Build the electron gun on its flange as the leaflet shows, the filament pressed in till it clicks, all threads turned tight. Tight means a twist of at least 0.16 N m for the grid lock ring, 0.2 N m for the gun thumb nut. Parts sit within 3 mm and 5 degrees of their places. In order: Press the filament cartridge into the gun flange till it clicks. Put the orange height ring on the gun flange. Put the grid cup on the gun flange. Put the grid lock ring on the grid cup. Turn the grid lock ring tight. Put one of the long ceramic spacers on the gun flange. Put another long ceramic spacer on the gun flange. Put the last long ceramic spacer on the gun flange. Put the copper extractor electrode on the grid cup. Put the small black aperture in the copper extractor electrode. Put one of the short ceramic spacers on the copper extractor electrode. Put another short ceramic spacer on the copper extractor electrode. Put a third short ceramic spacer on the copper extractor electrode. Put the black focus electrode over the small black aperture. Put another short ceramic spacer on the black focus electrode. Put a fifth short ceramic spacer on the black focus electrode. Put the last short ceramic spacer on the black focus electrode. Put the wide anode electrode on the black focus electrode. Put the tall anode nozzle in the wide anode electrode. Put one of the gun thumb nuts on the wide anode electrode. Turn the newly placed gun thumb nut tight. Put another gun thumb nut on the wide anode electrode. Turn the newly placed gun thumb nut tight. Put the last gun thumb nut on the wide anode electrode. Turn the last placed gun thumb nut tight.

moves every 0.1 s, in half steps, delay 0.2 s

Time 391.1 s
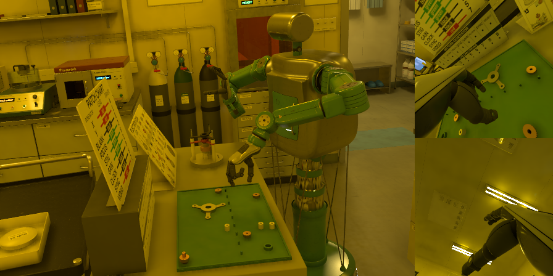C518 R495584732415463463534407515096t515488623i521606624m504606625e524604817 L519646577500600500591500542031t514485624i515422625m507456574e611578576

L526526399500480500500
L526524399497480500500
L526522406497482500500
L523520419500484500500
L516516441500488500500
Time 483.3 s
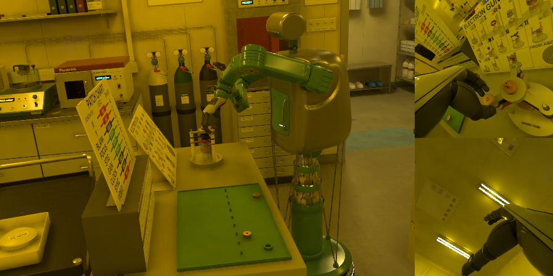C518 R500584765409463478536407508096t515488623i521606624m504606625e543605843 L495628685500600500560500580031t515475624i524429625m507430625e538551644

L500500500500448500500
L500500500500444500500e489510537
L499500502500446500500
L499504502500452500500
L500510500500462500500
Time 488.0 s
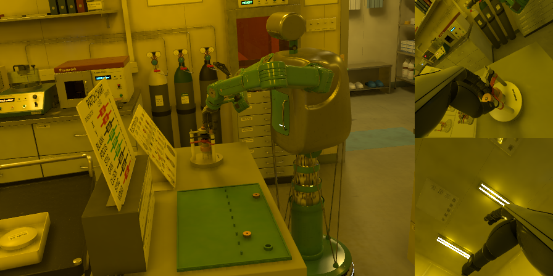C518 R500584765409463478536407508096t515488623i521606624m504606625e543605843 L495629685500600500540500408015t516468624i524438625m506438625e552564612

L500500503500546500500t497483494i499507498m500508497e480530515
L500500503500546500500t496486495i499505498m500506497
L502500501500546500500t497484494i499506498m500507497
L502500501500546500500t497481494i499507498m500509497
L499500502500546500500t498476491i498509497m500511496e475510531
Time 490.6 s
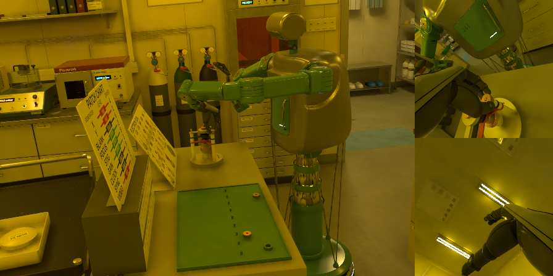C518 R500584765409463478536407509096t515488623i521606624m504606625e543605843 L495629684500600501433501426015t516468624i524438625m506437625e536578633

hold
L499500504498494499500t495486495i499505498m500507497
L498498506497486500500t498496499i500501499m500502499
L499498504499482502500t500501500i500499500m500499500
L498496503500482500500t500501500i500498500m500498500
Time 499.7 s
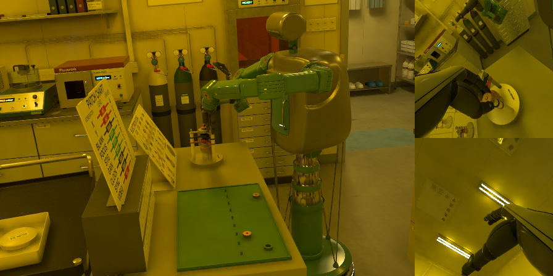C518 R500584765409463478536407508096t515488623i521606624m504606625e543605843 L495629685500600500519500402015t517468623i524437625m506440624e550572613

L503500502500530500500
L503500502500528500500t500469486i497518494m499512494
L506500502500528500500
L503500502500530500500
L503500502500530500500t497470487e483502522
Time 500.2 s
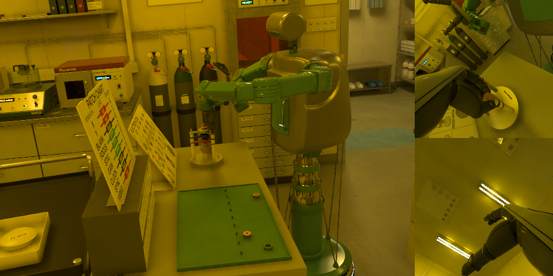C518 R500584765409463478536407508096t515488623i521606624m504606625e543605843 L495629685499600500494500400013t520467623i524437625m505441624e546576617

L503498502498528499500
L505498504498528499500
L505500504500528500500t494471487m501510495
L506500502500524500500
L506498502500516500500t491471487
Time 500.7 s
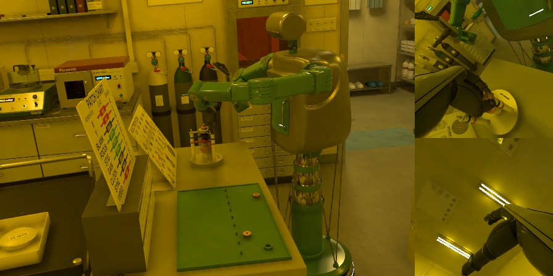C518 R500584765409464478535407508096t515488623i521606624m504606625e543605843 L494629685500600500472500404012t522466623i524436625m505443623e542577622

L506498502498512499500
L506498502498512499500t489471486i498519493m501508496
L506500502500512500500
L507500501501512498500
L507498501501514498500t488471486i496518493
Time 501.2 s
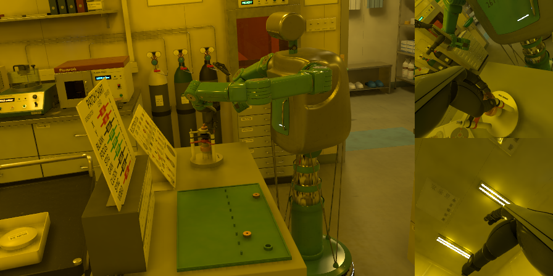C518 R500584765409463478535407508096t515488623i521606624m504606625e543605843 L494629685499600500463500407012t522466623i525437625m505443623e541577625

L509498502498514499500
L509498502500514500500t487471486
L507498501500514500500
L507498501500514500500
L507498501498512499500t487471486
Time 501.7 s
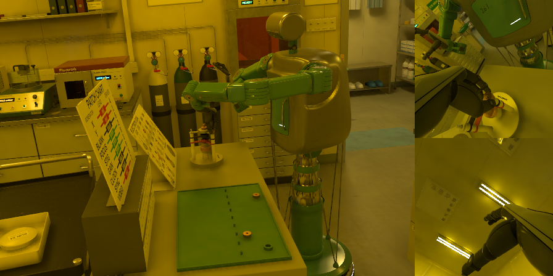C518 R500584765409464478535407508096t515488623i521606624m504606625e543605843 L494629685500600500454500411012t521467623i525436625m505442624e539578627

L509500502498510499500
hold
hold
L503500500500500500500
hold
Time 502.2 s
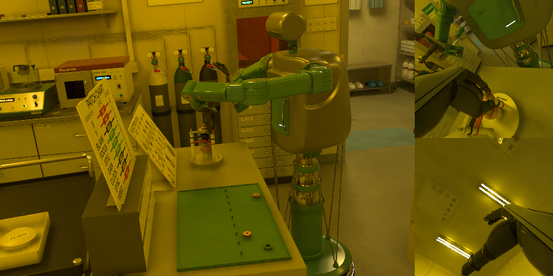C518 R500584765409464478535407508096t515488623i521606624m504606625e543605843 L494629685500600500450500413013t519467623i525437625m505442624e539578629

hold
Lt494471486i496522492m500511496
L502498494t516480492i496518494m499512495
Lt515486495
Li496515494m499515492
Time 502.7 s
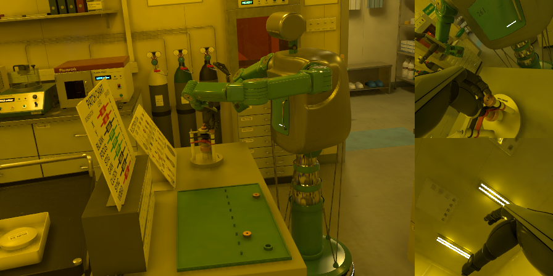C518 R500584765409463478536407509096t515488623i521606624m504606625e543605843 L495629686500600500450500413000t503447615i525443624m506443624e539578629

Lt514487494m500516492
L497500490t513489495i497516494m500515493
L500500490500502500500t510501500i498507497m499506497
Lt509520506i500494500m498494500
L500502490498502499500t507531507i501487500m500486501
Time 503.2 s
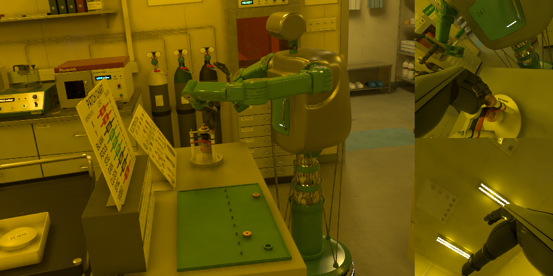C518 R500584765409463478536407509096t515488623i521606624m504606625e543605843 L495629686500600501449501414000t505447616i524442625m507442625e538578629

Lt508533508i501486501m500486502
Lt509535508i500491501
L500504484t511532506i499497500m499497500
L502488491t513522503i499500500
L503460492500498500500t503499501
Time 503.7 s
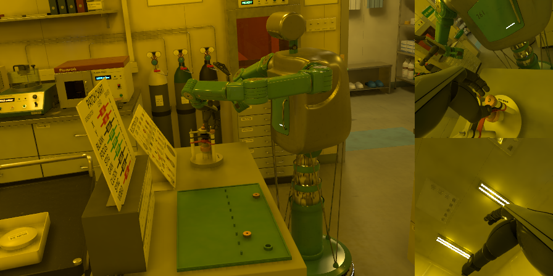C518 R500584764409463478536407508096t515488623i521606624m504606625e543605843 L495629685500600500449500414040t514483624i524429625m507428627e538578629

L512448471499494502500t498490500m500501500
L523458442500490500500t496488500m500501499
L532494418500486500500e550492427
L537528407500482500500e560506420
L537542404500478500500e570518420
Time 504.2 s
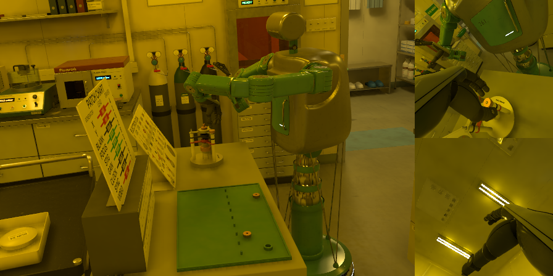C518 R500584765410463478536407508096t515488623i521606624m504606625e543604843 L499620674500600500455500411035t516479624i524429625m506429625e545574618

L537544404501478498500e570522430
L538544403500480497500e570520440
L540544404498480499500e576516445
L539544406500478500500e576516453
L537542404500478500500e572516460
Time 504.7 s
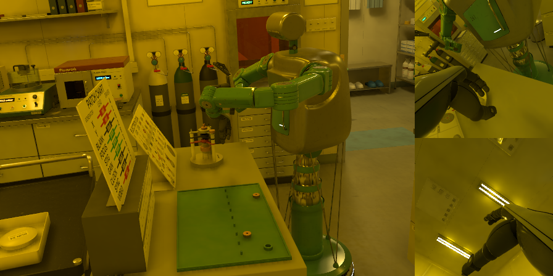C518 R500584765409463478536407508096t515488623i521606624m504606625e543604843 L510632648500600500473500404034t516478624i524429625m506429625e565579600

L538544403498480499500e569514468
L537544404498480499500e564512474
L537542404500478500500e563510478
L539542406500478500500e558510482
L537542404500480500500e551508487
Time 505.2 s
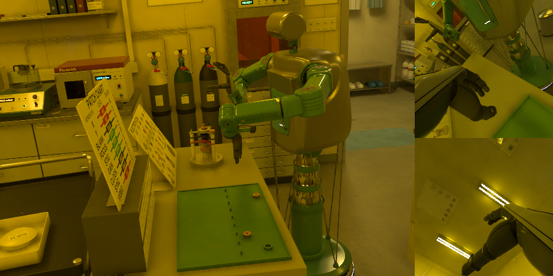C518 R500584765409463478536407508096t515488623i521606624m504606625e543604843 L521644620500600500495500400034t516478624i524429625m506429625e583583591

L536542406500480500500
L534538412498480499500
L531534425498484499500
L522524446499488502500
L512514469499492502500
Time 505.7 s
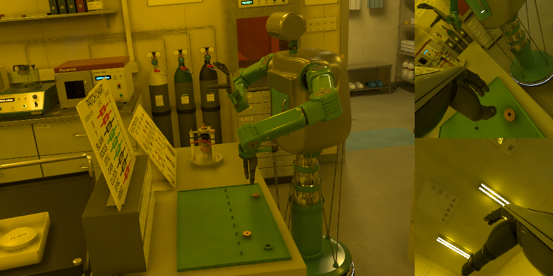C518 R500584765409463478536407508096t515488623i521606624m504606625e543605843 L530654599500600500511500401034t516478624i524429625m506429625e593585589

L506506487
L501502496498500499500
hold
hold
L502510501
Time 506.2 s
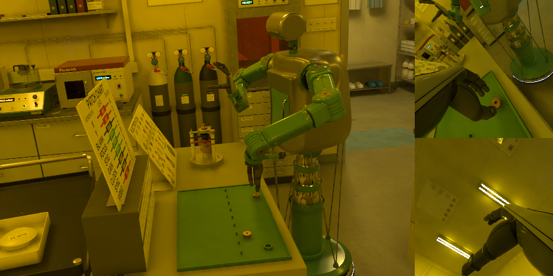C518 R500584765409463478536407508096t515488623i521606624m504606625e543605843 L531656594500600500514500401034t516478624i524429625m506429625e594586589

L503522502
L503534502
L502538501
L500532500
L499520502
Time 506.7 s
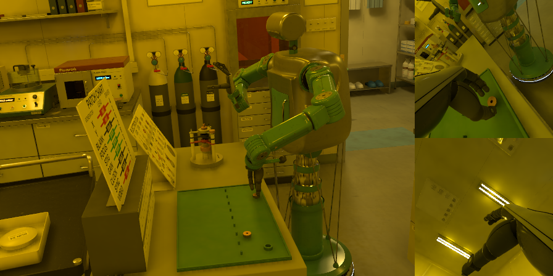C518 R500584765409463478536407508096t515488623i521606624m504606625e543605843 L532662595500600500514500401034t516478624i524429625m506429625e593588589

L500508500
hold
L500500500
hold
Lt500498500i500503500m500502500
Lt500496500i500505500m500504500
Li500505500m500504500
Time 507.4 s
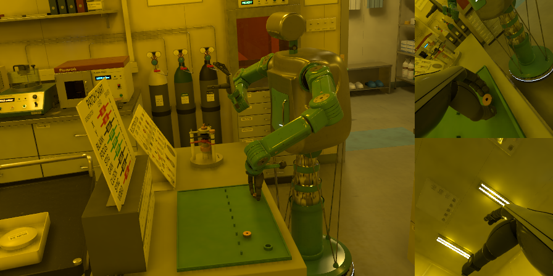C518 R500584765409463478536407508096t515488623i521606624m504606625e543605843 L532665595500600500514500401034t516478624i524429625m506429625e593589590

Lt499496500i500505500m500504500
Lt499496500i500505500m500504500
Lt500496500i500505500m500504500
Lt500496500i500505500m500504500
Lt500501500i500501500m500505500
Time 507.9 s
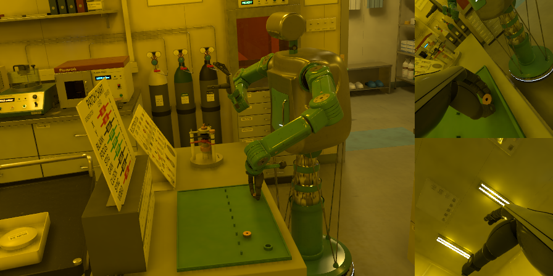C518 R500584765409463478536407508096t515488623i521606624m504606625e543605843 L532665595500600500514500401021t515472624i524437626m506435625e593589590

Lt500497499i500502499m500501499
Lt501492498i499504499m500502499
L500498500t501488497i499504498m500502498
L498482503t501491498i499503499
L495468506500498500500i500505499m500504499
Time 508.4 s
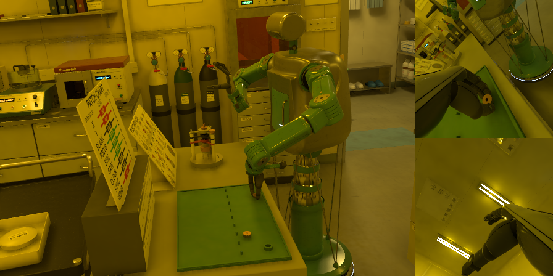C518 R500584765409463478536407508096t515488623i521606624m504606625e543605843 L532665595500600500514500401018t515470624i524439625m506437625e593589590

L492468514500486500500
L487474523500472500500t500492498
L483480528502464501500t501491498i499505498
L484484530502464501500e524484496
L482486532501464498500m499505498
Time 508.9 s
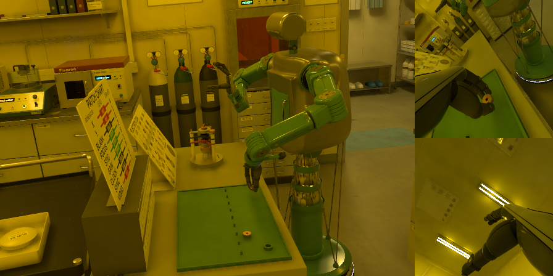C518 R500584765409463478536407508096t515488623i521606624m504606625e543605843 L529658599500600500531500405017t515470624i524439626m507437625e598586589

L481486531500462500500t501490498
L484488530500462500500
L484486530500464500500t501490497
L484486530500464500500t501489497i499505499m500505498
L481486531502462501500
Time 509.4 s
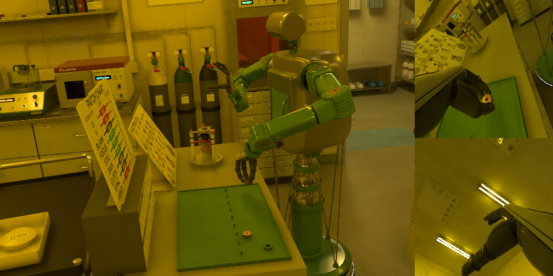C518 R500584765409463478536407508096t515488623i521606624m504606625e543605843 L524654607501600499561499421017t515470624i524439625m506437625e603583588

L481486531502462501500t501489497i499506498
L482484532500462500500
L482486532500464500500
L484486530500464500500
L484486530500462500500
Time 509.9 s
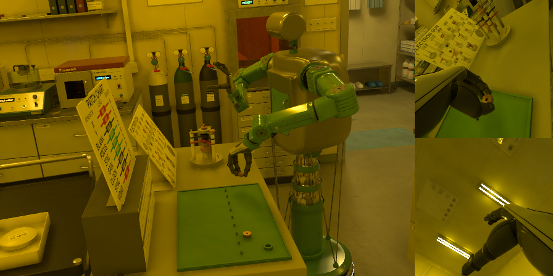C518 R500584765409463478536407509096t515488623i521606624m504606625e543605843 L519650616500600500584499446016t515470624i524440625m506437625e605582588

L482486532502462501500
L481486531502462501500
L481486531500462500500
L481486531500462500500
L482486532500462500500e465498503
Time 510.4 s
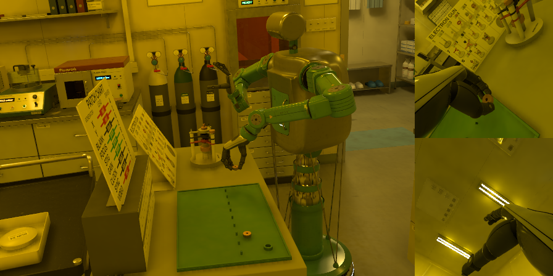C518 R500584765409463478536407508096t515488623i521606624m504606625e543605843 L514646625500600500598500481016t515470624i524440625m506437625e602582588

L484486530500462500500e458496505
L482484529500464500500
L483486528502466501500
L485488526502470501500
L488492519500478500500
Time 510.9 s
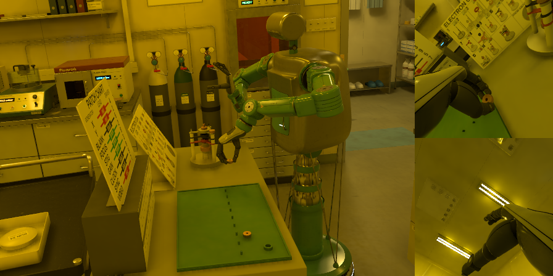C518 R500584765409463478536407508096t515488623i521606624m504606625e543605843 L510643632500600500599500511016t515470624i524440625m506437625e591582589

L493494512498486499500
hold
L499498502500498500500
L500500500
hold
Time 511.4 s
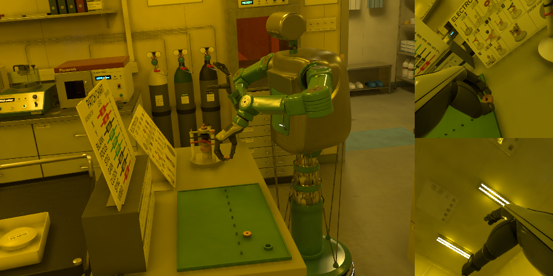C518 R500584765409463478536407508096t515488623i521606624m504606625e543605843 L508642635500600500597500523016t515470624i524440625m506437625e585583591

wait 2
B497498495
B487491481
B476484463
B468479451
B467479451
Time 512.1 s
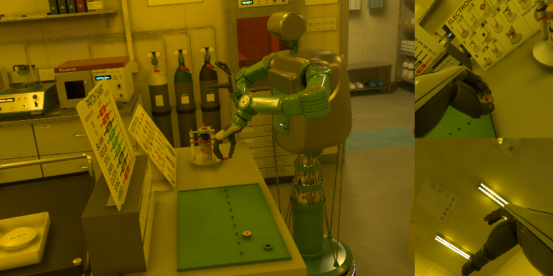C518 R509584779408463486536407506096t515488623i521606624m504606625e555605851 L507642649500600500599500515016t515470624i524440625m506437625e582583597

B473483461
B486491479
hold
hold
hold
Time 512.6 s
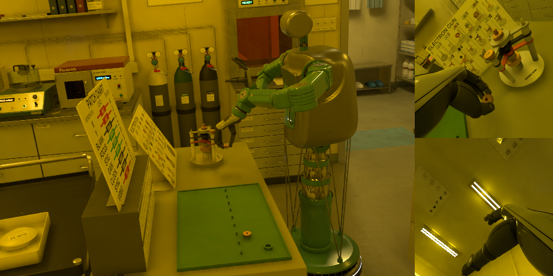C518 R524584797407463495537407502096t515488623i521606624m504606625e580604866 L509641668500600500600500505016t515470624i524440625m506437625e577583610

hold
hold
hold
hold
Li498506498m500506497
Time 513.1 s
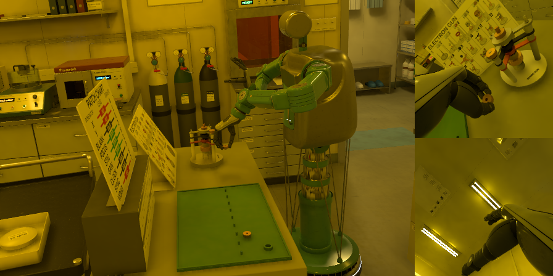C518 R523584796407463494536407502096t515488623i521606624m504606625e579605865 L508642667500600500600500506016t515470624i524440625m506437625e577583610

hold
hold
L500484500
L500464503500498500500
L496450512500492500500
